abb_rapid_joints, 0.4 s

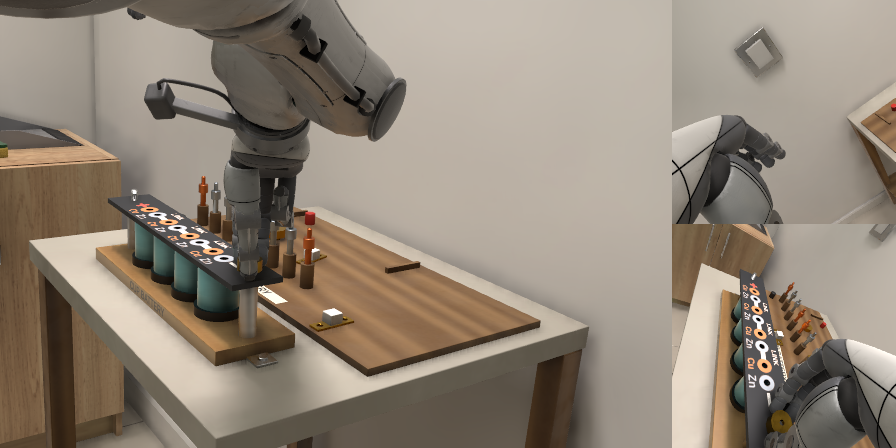R joints 116 97 -124 121 -56 36 148, 469 -261 97, 0 0 -100, 55 83 0, 17, tips 16 34 134, 26 67 135, 7 67 135, -11 46 60. L joints 77 90 -36 125 91 -92 57, 539 341 305, 0 0 -100, -100 0 0, 104, tips 9 10 133, 25 -112 135, 6 -113 135, -11 -113 131. Torso joints 587. Base. Camera 111 -868 343, 58 77 -28, 81 -59 7
T_ROB_R: MoveAbsJ [116.0,96.6,-124.1,121.5,-56.5,35.9,147.8], vmax, fine, tool0;
T_ROB_R: g_MoveTo 16.7;
T_ROB_R: Set_thumb [15.9,34.1,134.0];
T_ROB_R: Set_index [25.7,66.6,134.7];
T_ROB_R: Set_middle [6.7,67.3,134.5];
T_ROB_R: Set_ring [-10.7,46.2,60.5];
T_ROB_L: MoveAbsJ [77.4,90.1,-35.8,125.3,91.3,-91.6,56.6], vmax, fine, tool0;
T_ROB_L: g_MoveTo 103.7;
T_ROB_L: Set_thumb [8.8,10.0,133.1];
T_ROB_L: Set_index [24.9,-112.4,134.9];
T_ROB_L: Set_middle [6.5,-112.6,135.3];
T_ROB_L: Set_ring [-11.3,-113.2,131.3];
Set_torso [587.3];
Set_base [0.0,0.0,0.0];

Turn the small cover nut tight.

T_ROB_R: MoveAbsJ [104.9,90.1,-114.8,112.2,-36.6,53.7,102.1], vmax, fine, tool0;
T_ROB_R: g_MoveTo 19.9;
T_ROB_R: Set_thumb [15.5,32.2,133.2];
T_ROB_R: Set_index [25.8,68.9,134.8];
T_ROB_R: Set_middle [6.7,68.3,134.5];
T_ROB_R: Set_ring [-10.7,45.4,61.0];
T_ROB_L: MoveAbsJ [77.4,90.0,-35.8,125.2,91.3,-91.5,56.5], vmax, fine, tool0;
Set_base [0.0,-0.2,0.0];
